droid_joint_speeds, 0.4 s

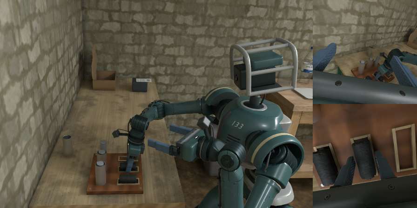R joints 73 27 -69 97 65 -100 -109, 505 -99 42, 20 -2 -98, -14 -99 -1, 42. L joints 46 30 12 127 -103 83 0, 449 197 358, 68 -73 -7, -73 -68 -3, 110. Torso joints 296. Base. Camera 664 903 780, -23 -89 -40, -97 23 6

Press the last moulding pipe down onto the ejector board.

[0.02, 0.00, 0.02, 0.00, 0.02, -0.03, 0.00, 0.55, 0.00, 0.00, 0.00, 0.00, 0.00, 0.00, 0.00, 0.00, 0.000, 0.000, 0.000, 0.000]
